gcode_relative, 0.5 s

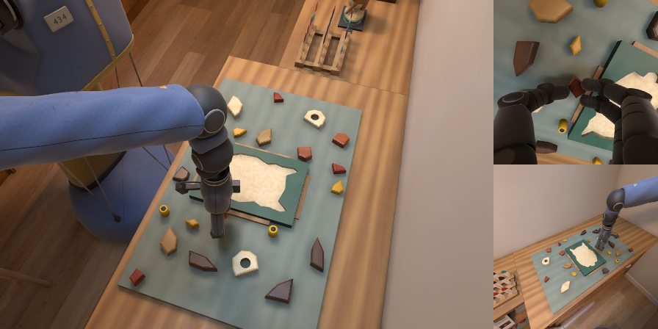R 731 -246 63, 0 0 -100, -48 88 0, 17, tips 0 -21 159, 15 18 161, -15 18 160. Base. Camera 979 -578 893, -26 49 -83, 88 47 0

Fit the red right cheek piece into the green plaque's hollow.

G91 G1 X22.5 Y100.4 Z-6.0 A0.0 B0.3 C1.9 S2.1
M100 (base) 0.0 -0.1 -0.1
